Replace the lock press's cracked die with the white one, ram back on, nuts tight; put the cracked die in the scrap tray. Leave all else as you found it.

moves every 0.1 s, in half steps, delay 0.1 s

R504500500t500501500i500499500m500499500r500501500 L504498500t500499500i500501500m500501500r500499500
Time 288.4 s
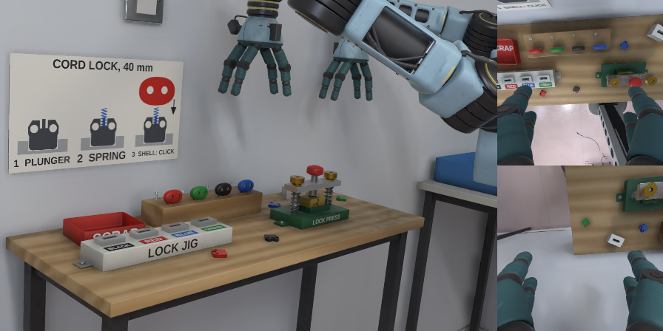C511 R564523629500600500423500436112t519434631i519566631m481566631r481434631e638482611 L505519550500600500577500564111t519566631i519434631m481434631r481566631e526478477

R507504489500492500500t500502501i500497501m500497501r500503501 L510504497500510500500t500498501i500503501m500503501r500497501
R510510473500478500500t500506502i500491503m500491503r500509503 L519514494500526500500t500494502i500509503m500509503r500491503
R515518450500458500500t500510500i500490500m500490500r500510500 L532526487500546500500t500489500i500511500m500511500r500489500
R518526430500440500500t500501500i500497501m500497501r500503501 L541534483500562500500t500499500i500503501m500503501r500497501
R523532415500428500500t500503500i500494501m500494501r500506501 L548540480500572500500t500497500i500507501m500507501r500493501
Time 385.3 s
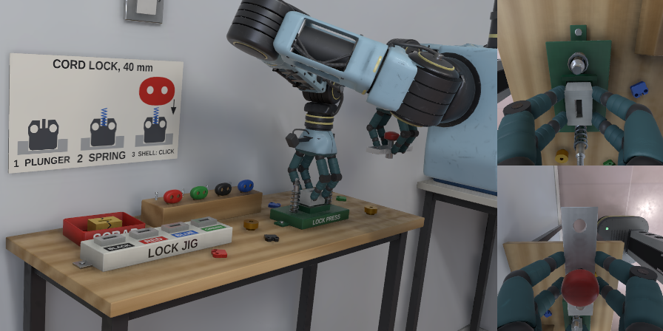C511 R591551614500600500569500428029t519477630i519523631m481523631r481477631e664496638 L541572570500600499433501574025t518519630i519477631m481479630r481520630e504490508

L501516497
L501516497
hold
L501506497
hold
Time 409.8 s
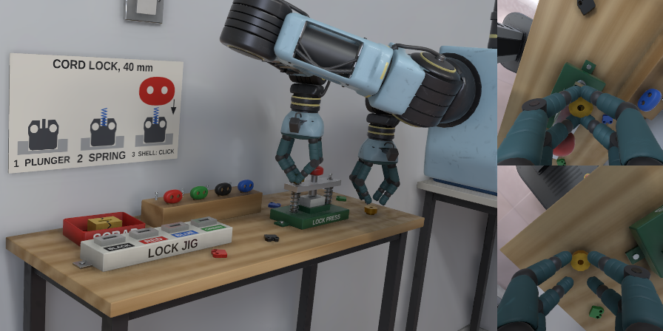C511 R579577591500600500401500485018t519483631i519517631m481517631r481483631e638513638 L531562561500600500415500553000t519506629i519495630m481496630r481505630e501492492

L500498500502668499500
L500498500502670499500
L500498500502670499500
L500498500500670500500e498508501
L500498500500668500500
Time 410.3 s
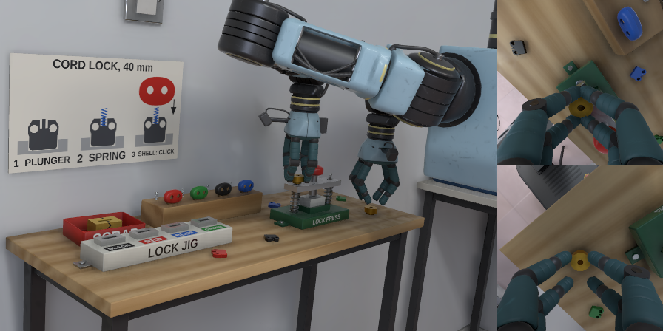C511 R578577591500600500401500485018t519483631i519517631m481517631r481483631e638513638 L531562560500600500499500600000t519506629i519495630m481496630r481505630e501494492

L501498502500668500500
L501498502502668499500
L503498501502668499500e497508499
L503498501502668499500
L503498501500668500500
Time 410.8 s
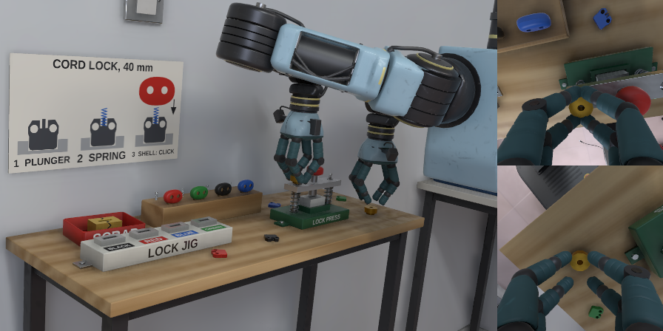C511 R578577591500600500401500485018t519483631i519517631m481517631r481483631e638513638 L531562561500600500590500544000t519506629i519495630m481496630r481505630e500496492

L503498501500668500500e498508501
L503498501500668500500
L504498498500668500500
L504498498500670500500e500502500
L504498498500670500500
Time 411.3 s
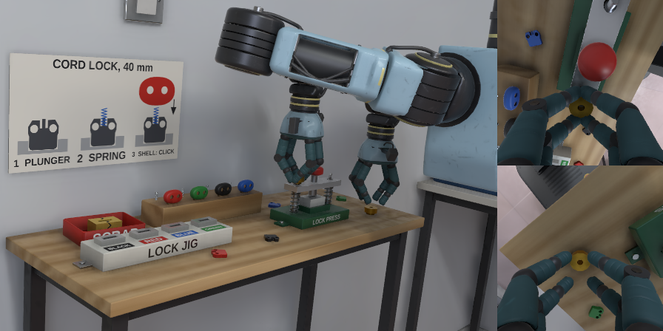C511 R578577591500600500401500485018t519483631i519517631m481517631r481483631e638513638 L531562561500600500572500430000t519506629i519495630m481496630r481505630e500498492

L504498498500668500500
L504498498500660500500t499493497i500514493
L501496497498618501500t499497498i500509495m500507495r500492496
L501494497498570501500t499503500i500499499m500498499r500501499
Lt499507502i500492501m500491501r500508501
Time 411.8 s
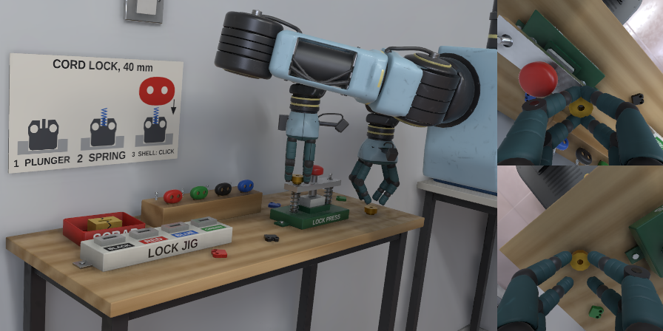C511 R578577591500600500401500485018t519483631i519517631m481517631r481483631e638513638 L531562561500600500485500401000t519506629i519495630m481496630r481505630e500499491

L501494497500512500500t499507502i500492501m500491501r500509501
Lt499507502i500492501m500491502r500509502
L502498499t500504501i500494501m500494501r500505501
Lt500501500i500497500m500498500r500501500
Lt500499500i500501500r500499500
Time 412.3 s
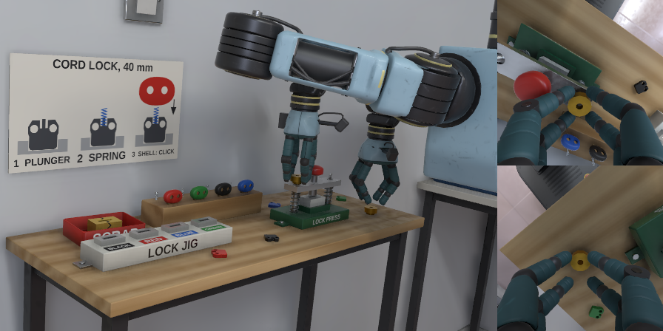C511 R579577591500600500401500485018t519483631i519517631m481517631r481483631e638513638 L531562561500600500471500404014t518515631i519485631m481485631r481515631e500499491

L502500499500492500500m500501500
L502496499500450500500m500501500e502494504
L502492499500402500500
L502488499500362500500
L502488499500342500500e503484501
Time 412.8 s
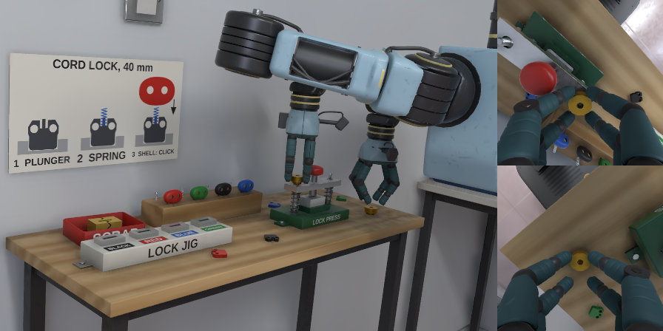C511 R579577591500600500401500485018t519483631i519517631m481517631r481483631e638513638 L531561561500600500500500400012t518514631i519486631m481486631r481514631e500498491

L502490499500336500500e504484503
L502494499500334500500e504484503
L502498499500332500500
L502498499500332500500
L502498499501332502500
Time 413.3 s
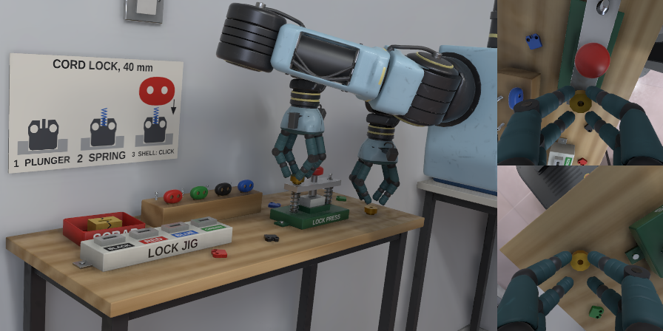C511 R579577591500600500401500485018t519483631i519517631m481517631r481483631e638513638 L531560561500600500589500454012t518514631i519486631m481486631r481514631e500496491

L504498498501332502500e504488503
L504500498500332500500
L504500498500332500500
L502500499500332500500e504486503
L502498499500332500500
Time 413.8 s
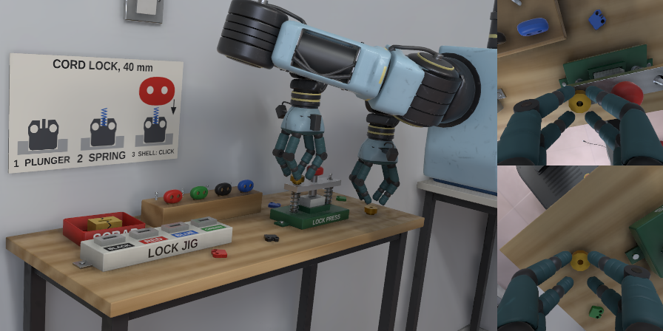C511 R579577591500600500401500485018t519483631i519517631m481517631r481483631e638513638 L531560561500600500573500568012t518514631i519486631m481486631r481514631e501494491

L502498499500330500500
L502498499500330500500
L502498499498330501500e504484503
L502500499498332501500
L502500499498332501500
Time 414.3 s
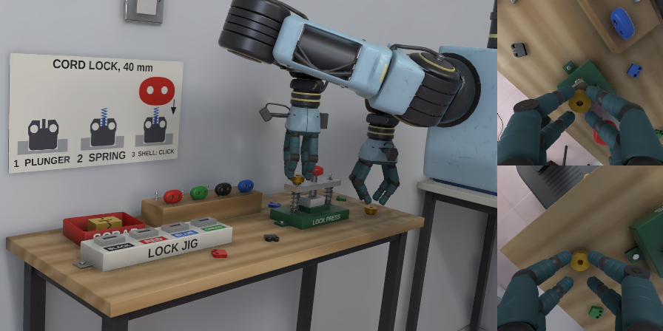C511 R579577591500600500401500485018t519483631i519517631m481517631r481483631e638513638 L531560561500600500481500598012t518514631i519486631m481486631r481514631e501492491

L502500499500332500500
L502500499501332502500e504486505
L502500499500332500500
L502504499500332500500
L502508499500332500500e504484505
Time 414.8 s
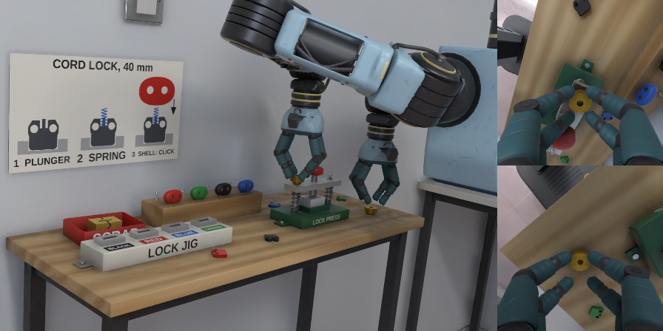C511 R579577591500600500401500485018t519483631i519517631m481517631r481483631e638513638 L531560561500600500403500526012t518514631i519486631m481486631r481514631e502489492

L502508499500332500500e505484506
L501508497500340500500t500494500i500505500m500505500r500495500e507482505
L501506497500380500500e504490505
Lt500494500i500505500m500505500r500495500
L502502499t500499499i500505500m500505500r500495500
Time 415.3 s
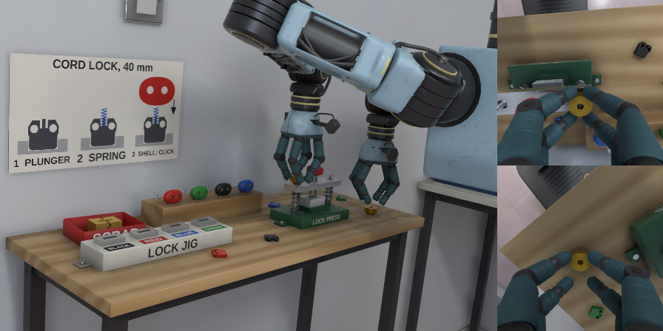C511 R579577591500600500401500485018t519483631i519517631m481517631r481483631e638513638 L531562561500600500426500433004t518510632i519489631m481489631r481511631e503486493

Li500506500m500501500r500495500
Lr500494499
Lt500493498i500506497m500506497r500494497
Lt500489496i500512493m500513494r500488493
Lt500487495i500516491m500517492r500484491
